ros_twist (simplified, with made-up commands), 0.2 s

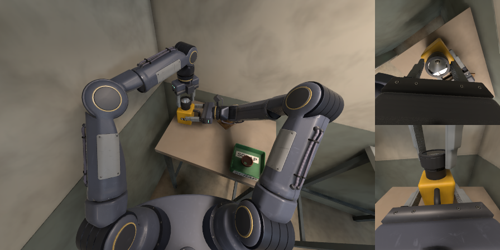R 547 -31 883, 27 94 -21, 96 -28 0, 78. L 553 -10 953, 0 1 -100, 51 -86 -1, 67. Base. Camera 49 -3 1408, 62 -2 -79, -3 -100 0

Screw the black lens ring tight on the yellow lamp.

right_twist: {linear: {x: 0.000, y: 0.000, z: 0.000}, angular: {x: 0.00, y: 0.00, z: 0.00}}
right_gripper: {position: 0.066}
left_twist: {linear: {x: 0.000, y: 0.001, z: 0.003}, angular: {x: -0.01, y: -0.04, z: 2.05}}
left_gripper: {position: 0.067}
cmd_vel: {linear: {x: 0.000, y: 0.000}, angular: {z: 0.00}}
